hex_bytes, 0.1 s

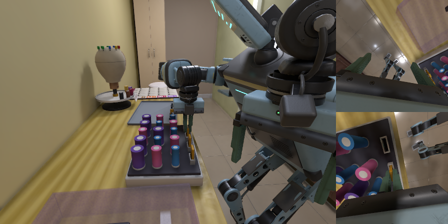R 71 317 600, 0 100 -1, 100 0 1, 7. L 164 194 217, 0 100 0, -69 0 73, 110. Base. Camera 414, -1 38 93, 100 2 0

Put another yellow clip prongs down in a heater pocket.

800800800800800800D71800800800800800800000800800800
